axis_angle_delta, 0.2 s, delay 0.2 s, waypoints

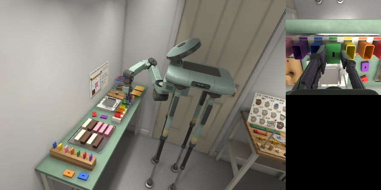R 507 54 128, 0 0 -100, 2 100 0, 33. Base. Camera 173 1206 947, 14 -84 -53, -96 -25 14

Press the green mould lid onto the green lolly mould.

position: 1.1 -0.2 -1.0; rotation: -0.10 -0.01 1.00 0.3; gripper: 0.0
base: 0.0 -0.1 0.0
